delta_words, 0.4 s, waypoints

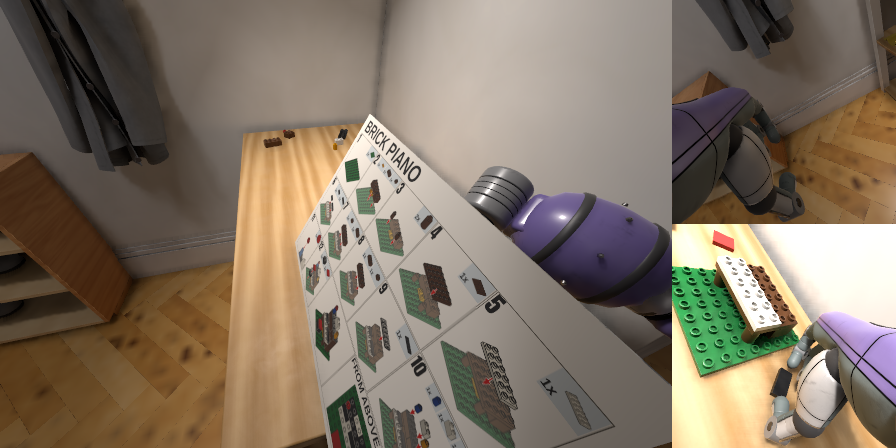R 272 393 383, 0 100 0, 61 0 79, 22, tips 16 21 106, 17 72 107, 6 43 75, -10 41 66. L -600 299 295, 1 100 1, 36 1 -93, 23, tips 17 -20 106, 17 -74 107, 6 -43 74, -10 -40 66. Base. Head 0 40. Camera 393, 0 64 77, 100 0 0

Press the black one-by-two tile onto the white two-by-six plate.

R right 0 close 7t501504500i501492500m500500500r500500500 L close 1t499499500i500501500m500500500r500500499 B500500500
